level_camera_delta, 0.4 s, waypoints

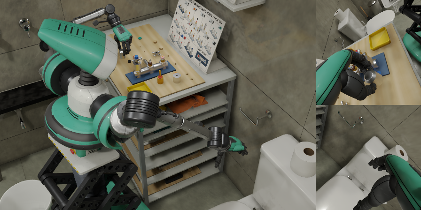R 233 1111 929, 0 100 0, 78 0 63, 96, tips 15 -12 123, 21 106 124, 4 106 125, -13 107 122, -28 104 102. L -222 1068 1626, 0 100 0, -65 0 76, 24, tips 14 -26 124, 24 -67 125, 6 -63 125, -10 -43 56, -22 -41 51. Base. Camera 2045, -2 67 75, 100 4 0

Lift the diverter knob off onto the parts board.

R500500500 L486569502500526501486t502485496i499510498m500504498r500500500l501502502 B500500500
